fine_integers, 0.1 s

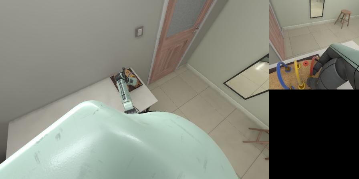R 487 460 898, 28 43 -86, 56 -80 -22, 1, tips 22 41 148, 22 69 150, 8 54 76, -14 51 67. Base. Head 43 60. Camera 79 45 1721, 37 34 -87, 68 -74 0
48669,45998,89799,-26279,-7407,-5731,93,2166,4108,14777,2159,6854,15003,842,5369,7598,-1359,5132,6728,0,0,0,7425,10491

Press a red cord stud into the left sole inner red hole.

48609,46209,89205,-27552,-8216,-5904,0,2067,5809,14278,2434,5134,14281,839,5281,7651,-1355,5049,6783,8,0,-5,7420,10490
